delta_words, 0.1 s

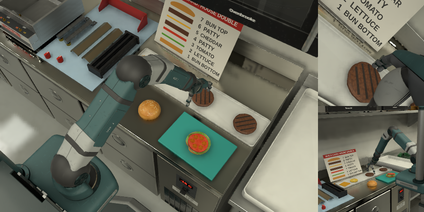R 136 1154 801, -5 100 -5, 71 7 70, 96, tips 15 -16 121, 21 110 122, 4 112 122. Base. Camera 1207, -3 84 55, 100 3 0

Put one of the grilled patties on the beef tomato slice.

R right 19 up 3 away 17 tipaway 2 tipright 2t500500500i500499500m500499500 B500500500
